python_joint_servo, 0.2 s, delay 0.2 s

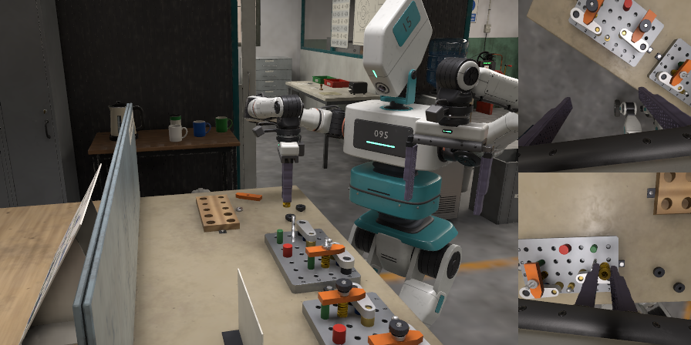R joints 104 26 -86 90 -77 101 -72, 467 -100 1007, -1 -1 -100, -67 -74 1, 21. L joints 134 44 -118 69 -64 106 -150, 499 360 1126, 0 0 -100, 17 -99 0, 128. Torso joints 313. Base. Camera 1407 741 1476, -67 -68 -30, -71 70 0
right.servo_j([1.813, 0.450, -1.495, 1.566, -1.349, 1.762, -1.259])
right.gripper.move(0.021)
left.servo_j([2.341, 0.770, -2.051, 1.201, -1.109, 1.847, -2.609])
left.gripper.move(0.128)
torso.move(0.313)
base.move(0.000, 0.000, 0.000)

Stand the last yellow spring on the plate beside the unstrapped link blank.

right.servo_j([1.803, 0.373, -1.496, 1.522, -1.361, 1.740, -1.229])
right.gripper.move(0.000)
